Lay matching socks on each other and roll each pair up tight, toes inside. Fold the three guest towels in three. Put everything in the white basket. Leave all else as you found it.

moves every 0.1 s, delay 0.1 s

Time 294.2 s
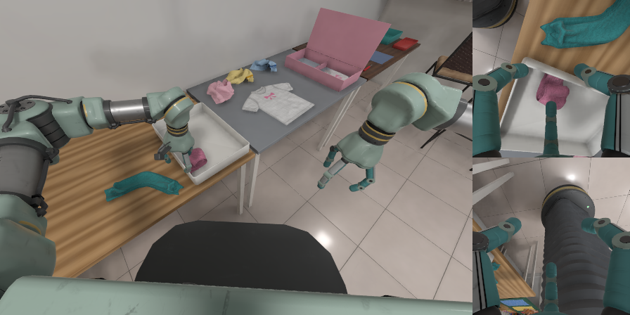C552 R566605316485598490501490400090t500447647i546526646m454526647e631549279 L447626346483599499402483494070t500543647i537479647m463478647e395558314 E503552

L494504475499525496500
L495508476499525497500
L495511476499525497500
L496514476499525497500
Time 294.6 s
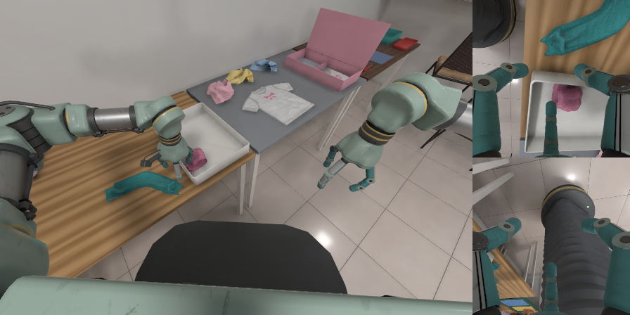C552 R566605316485598490501490400090t500447647i546526646m454526647e631549279 L445627338487599502403487521070t500543647i537479647m463478647e389558310 E503552

L497516477499525497500
L498517478499524497500
L498516480499522497500
L499514483499518497500
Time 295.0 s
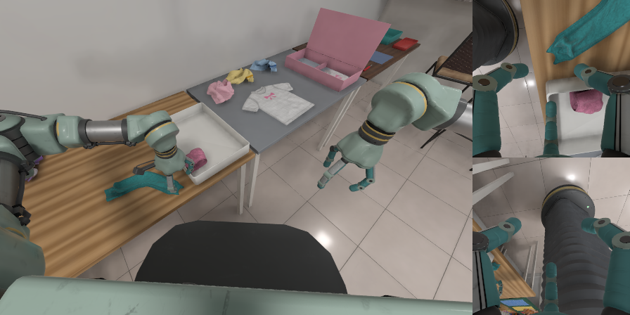C552 R566605316485598490501490400090t500447647i546526646m454526647e631549279 L444632332491600504412490546070t500543647i537479647m463478647e384560306 E503552

L499511487499514498500
L500507491499509499500
hold
L500501497
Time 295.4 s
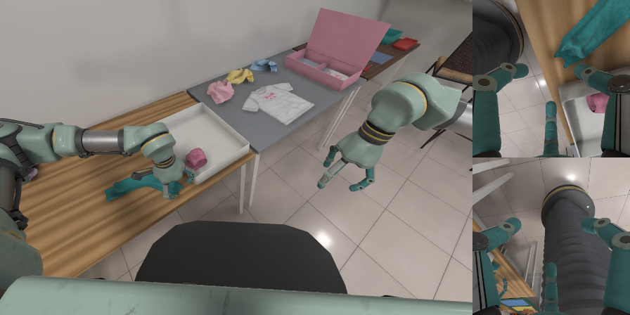C552 R566605316485598490501490400090t500447647i546526646m454526647e631549279 L444636327494600504421493561070t500543647i537479647m463478647e382562304 E503552

hold
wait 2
Lt500511500i497502501m504502501
Lm503502501
Lt500511500
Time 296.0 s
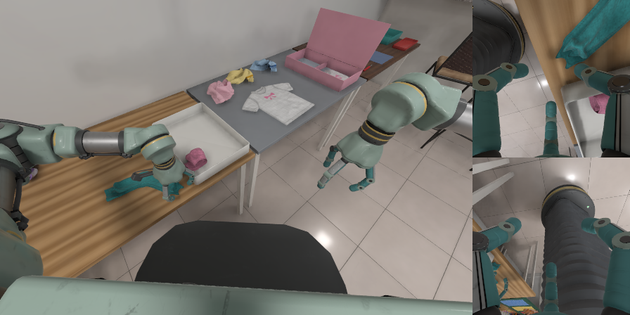C552 R566605316485598490501490400090t500447647i546526646m454526647e631549279 L444637327494600504422493562071t500545647i537479647m463478647e382562303 E503552

Lt500511499i497502501m503502501
Lt500510499i497501501m503502501
Lt500508499i497501501m503502501
Lt500505500i497502501m503502501
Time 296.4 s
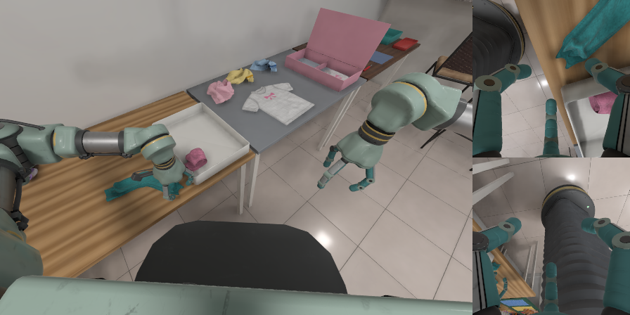C552 R566605316485598490501490400090t500447647i546526646m454526647e631549279 L444637327494600504422493562075t500560647i534481648m467481648e382562304 E503552

Lt500504500i497502501m503502501
Li497502501m503502501
Lt500503500i496502501m503502501
Lt500503500i496502500m504502500
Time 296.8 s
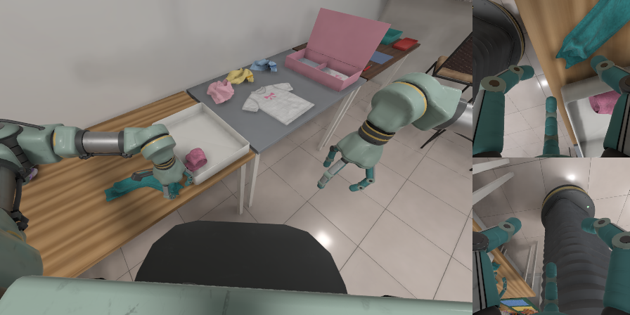C552 R566605316485598490501490400090t500447647i546526646m454526647e631549279 L444637327494600504422493562074t500566646i530483649m470483649e382562304 E503552

Li495503500m505503500
Lt500503501i495503500m505503500
Li495503500m505503500
Lt500501500i494503499m505503499
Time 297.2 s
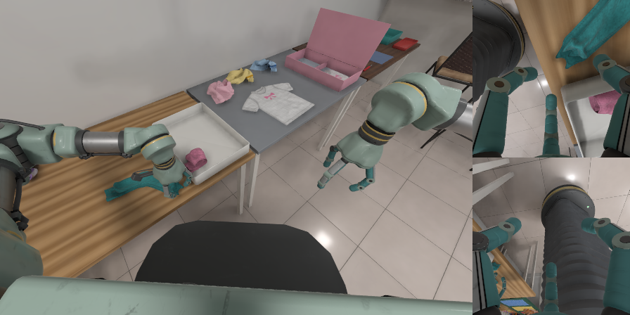C552 R566605316485598490501490400090t500447647i546526646m454526647e631549279 L444637327494600504422493562069t500569647i525486650m475486650e382562304 E503552

L499501499i494503499m506503499
L499504499500500499500i494503499m506503499
L498508499i494503499m505503499
L497511500i494503499m505503499
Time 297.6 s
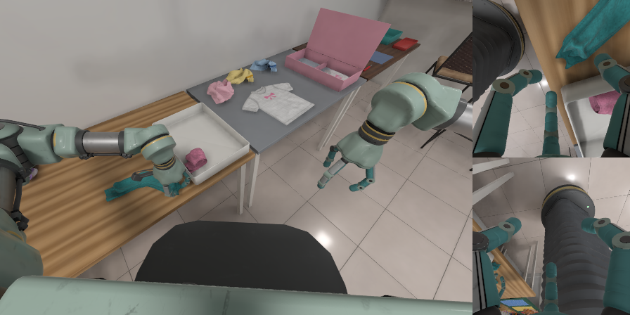C552 R566605316485598490501490400090t500447647i546526646m454526647e631549279 L444637327494600504422493562060t500570647i519489649m481489649e382563303 E503552

L497513500500500499500i494503498m506503498
L497515499499500499500i494504498m506503498
L497516499m505503498
L497516499499500499500m503502499e499507498
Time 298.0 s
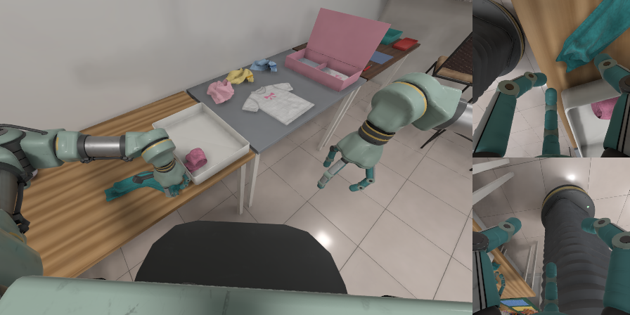C552 R566605316485598490501490400090t500447647i546526646m454526647e631549279 L443641327496600504422494562051t500570647i512492647m487492647e382565302 E503552

L496516499499500499500e500507498
L497515499e500505499
L497512499500500499500e500506498
L498509499500500499500
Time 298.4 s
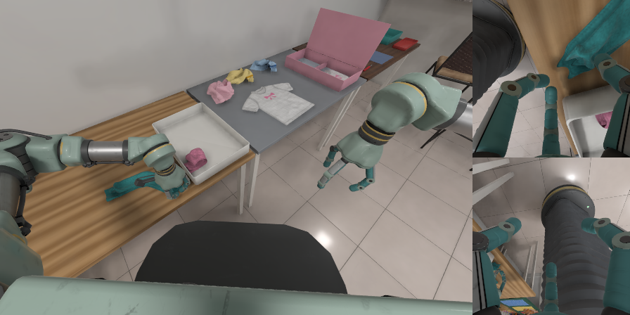C552 R566605316485598490501490400090t500447647i546526646m454526647e631549279 L443647327497600502422496562046t500570647i510494646m490494646e381567302 E503552

L499505499
hold
hold
hold
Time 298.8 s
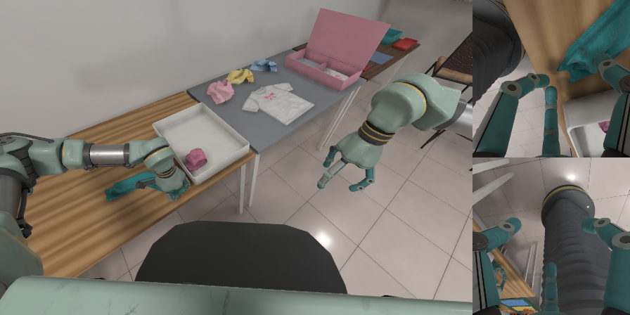C552 R566605316485598490501490400090t500447647i546526646m454526647e631549279 L442649327497600502422497562046t500570647i510494646m490494646e381569301 E503552

hold
L500501499
L500503499
L500505499
L500506499
L499506499
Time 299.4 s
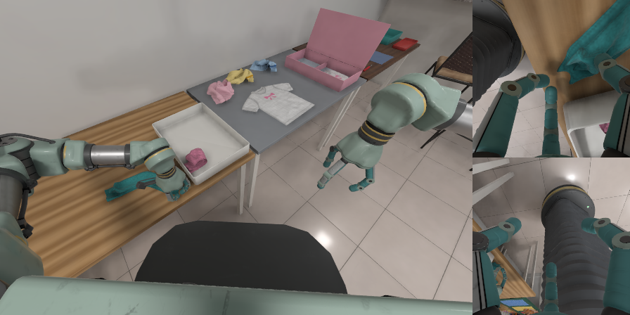C552 R566605316485598490501490400090t500447647i546526646m454526647e631549279 L442650327498600502422497562046t500570647i510494646m490494646e381570301 E503552

L499506499
L500506499
L500506499
L500505499
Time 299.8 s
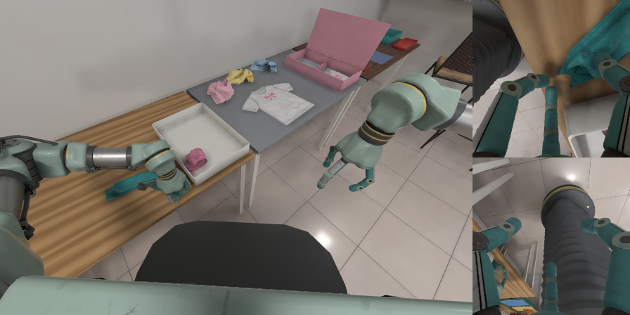C552 R566605316485598490501490400090t500447647i546526646m454526647e631549279 L442653327497600502422497562046t500570647i510494646m490494646e382571301 E503552

L500505499
L500505499
L500505499
L500504499
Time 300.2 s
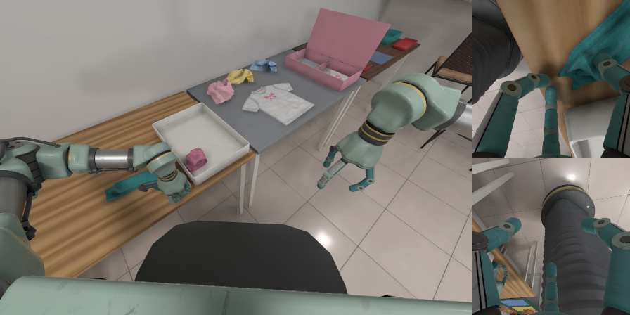C552 R566605316485598490501490400090t500447647i546526646m454526647e631549279 L442655327497600502422497562046t500570647i510494646m490494646e382572301 E503552

hold
hold
hold
hold
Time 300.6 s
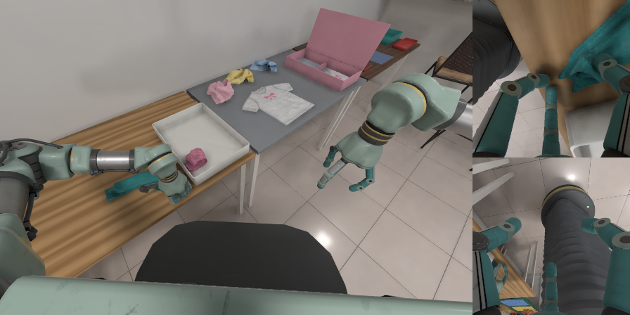C552 R566605316485598490501490400090t500447647i546526646m454526647e631549279 L442656327497600502422496562046t500570647i510494646m490494646e382573301 E503552

L500499499499500499500
L500498499498500497500
L500498499497500496500
L500498498
L500499496498499498500
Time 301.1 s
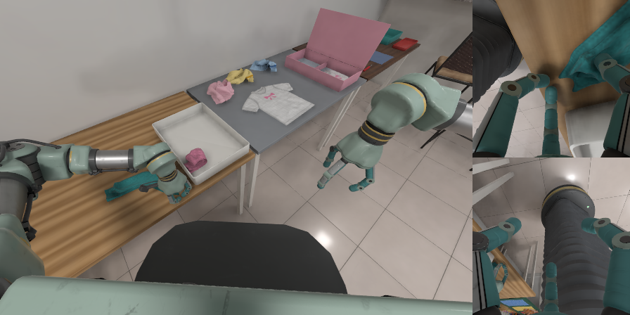C552 R566605316485598490501490400090t500447647i546526646m454526647e631549279 L442656327500600500422500562046t500570646i510494646m490494646e382573300 E503552

L501499495
L503499493
L504499491499499499500
L505500490500499499500
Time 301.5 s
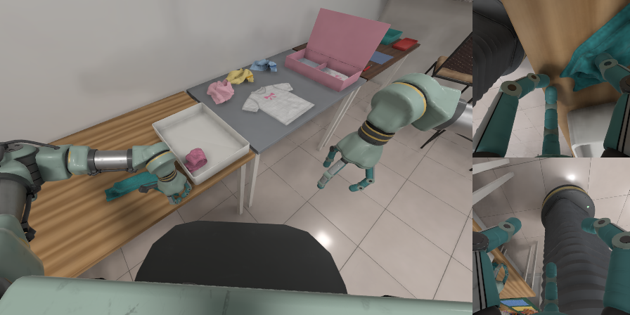C552 R566605316485598490501490400090t500447647i546526646m454526647e631549279 L443655326501600499421501561047t500571646i510494646m490494646e381573300 E503552

L505500489
L505500489500498500500
L505499488
L505499489
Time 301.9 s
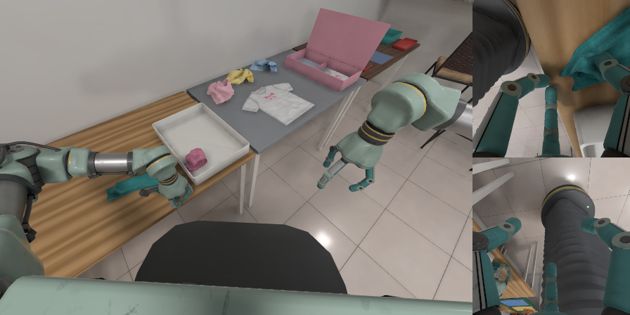C552 R566605316485598490501490400090t500447647i546526646m454526647e631549279 L445655323501600499420501560047t500571646i510494646m490494646e381574300 E503552

L505499489500499500500
L505500490501498501500
L506500490502498502500
L506501491503497504500
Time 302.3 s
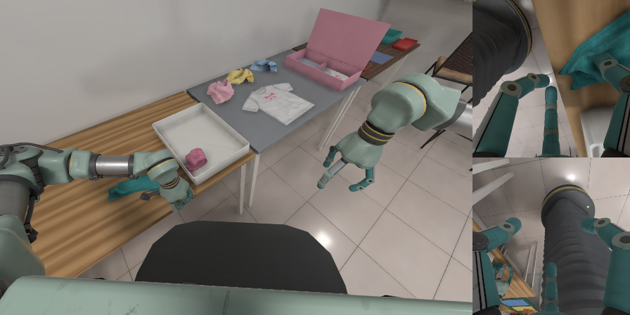C552 R566605316485598490501490400090t500447647i546526646m454526647e631549279 L446656320500600500419500559047t500571646i510494646m490494646e382575300 E503552

L506502490504498505500
L505503491504498506500
L505504491504498506500
L505504492504497506500
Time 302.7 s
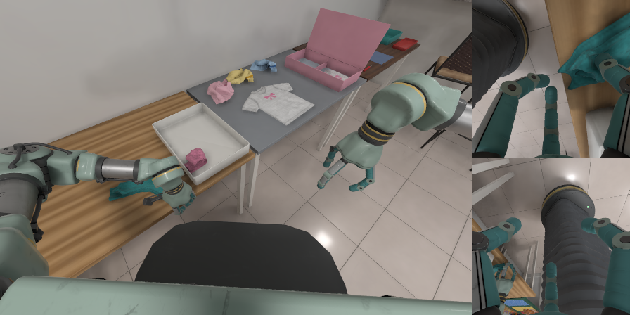C552 R566605316485598490501490400090t500447647i546526646m454526647e631549279 L448656317495600504418494557047t500571646i510494646m490494646e385576302 E503552

L505505492504497506500
L505505492505497506500
L504505492505497506500
L504506493505497508500e522504515
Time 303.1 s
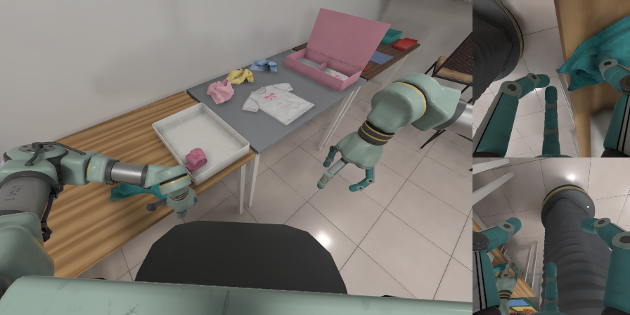C552 R566605316485598490501490400090t500447647i546526646m454526647e631549279 L449658315488599508417486554047t500571646i510494646m490494646e389578305 E503552

L504506493505498509500e525503517
L505507493506498510500e533494525
L503507494506498510500e538488527
L502507495506498510500e541485528
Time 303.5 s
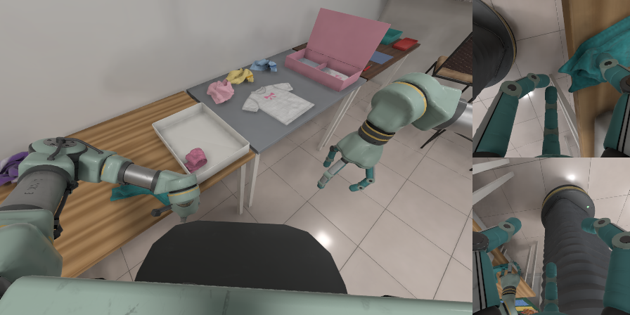C552 R566605316485598490501490400090t500447647i546526646m454526647e631549279 L450660313478597513418475551047t500571646i510494646m490494646e396579310 E503552

L501506496506498509500e540487524
L501505497505499508500e534491519
L500504498504499506500e526494513
Le516497507
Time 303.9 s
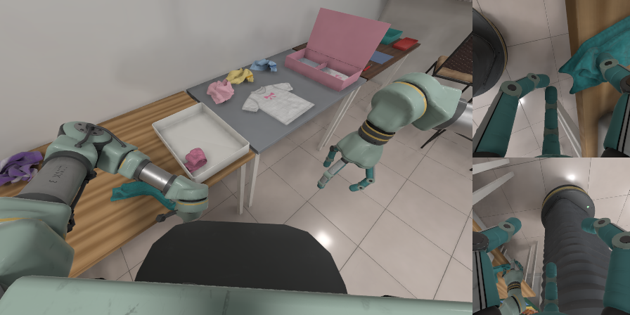C552 R566605316485598490501490400090t500447647i546526646m454526647e630549279 L450662312469593519420463548047t500571646i510494646m490494646e408575318 E503552

hold
hold
hold
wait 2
L498499499t500485500i498501500m502501500
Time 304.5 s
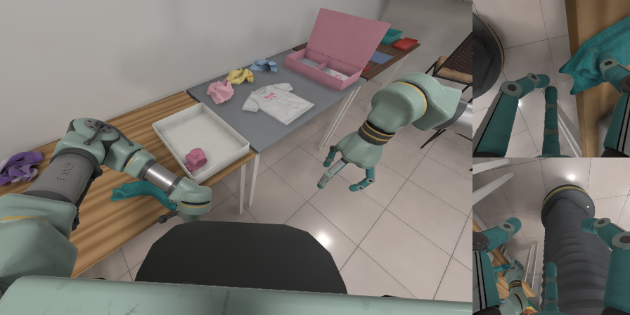C552 R566605316485598490501490400090t500447647i546526646m454526647e630549279 L450663313466592520421461547047t500571646i510494646m490494646e413574320 E503552

L497498500
L496498501t500485500
L496498501t500490501i496502499m503502499
L496498501499500498500t500488501i491505496m508505496
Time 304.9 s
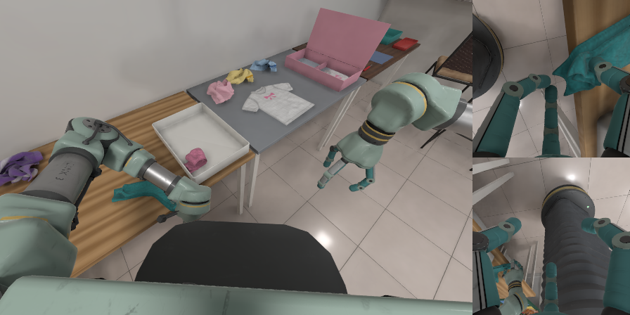C552 R566605316485598490501490400090t500447647i546526646m454526647e630549279 L450662313466592520421460546038t500561646i508495646m492495646e412573320 E503552

L496498501t500492501i497502499m502502499
L496498501t500488500i493504496m507504496
L496499501499500498500t500494500i497500499m503500499
L496498501499500498500t500490500i491504495m509503496
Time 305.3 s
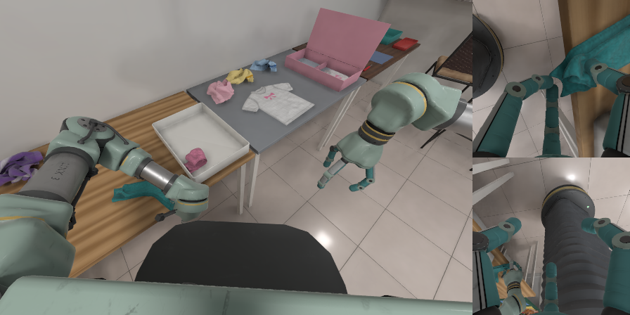C552 R566605316485598490501490400090t500447647i546526646m454526647e630549279 L449661314467592520420461547030t500556646i506498645m493498645e410572319 E503552

L496498501498500497500t500495500i496500499m503500499
L495497501498500496500t500490500i491504495m509503495
L495497501498501496500t500496500i496500499m504500499
L495497501498501496500t500491500i490503495m509503495
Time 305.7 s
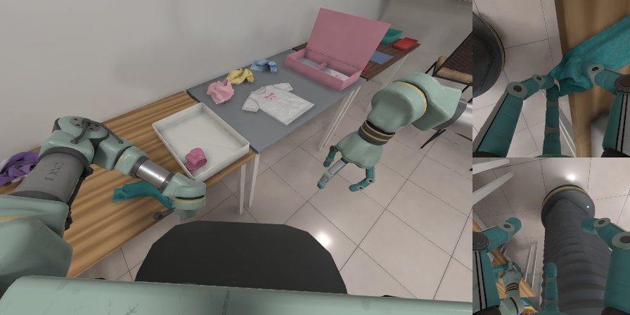C552 R566605316485598490501490400090t500447647i546526646m454526647e630549279 L448660314469593518420464547026t500551646i505500645m494499645e408571318 E503552

L495497501497501495500t500496500i496500499m504499499
L495497501497500495500t500491499i490503494m510503495
L496496501497500494500t500495500i503495501m498496501
L496496501496500494500
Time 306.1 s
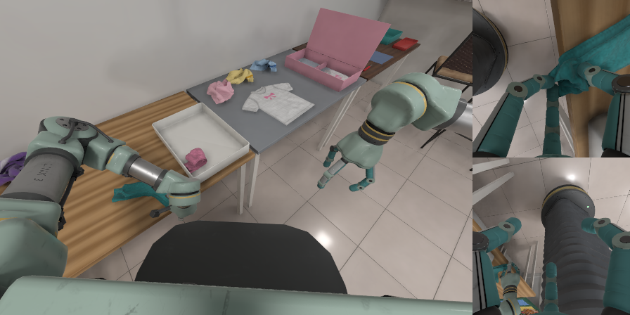C552 R566605316485598490501490400090t500447647i546526646m454526647e630549279 L447659315472595516419468548023t500546646i505500645m494499645e403570317 E503552

L496496501496500493500t500496501
L495496501495500493500t500496501
L494496502495500492500t500496500
L494496502495501492500t500495500
